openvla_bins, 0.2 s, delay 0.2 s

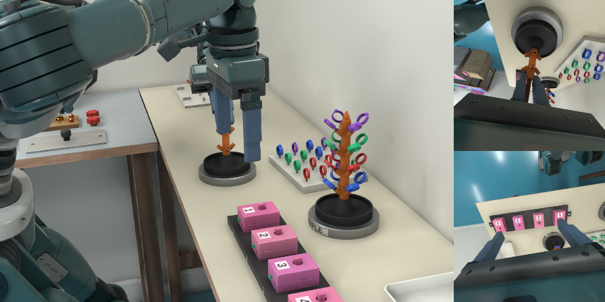R 14 -18 821, 5 93 37, -31 -34 89, 110. L -5 -67 1217, 17 94 -30, 97 -12 20, 14. Base. Camera 515, -5 -93 -37

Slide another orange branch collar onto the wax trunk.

128 128 128 128 128 128 255 128 128 128 128 128 128 70 128 128 128
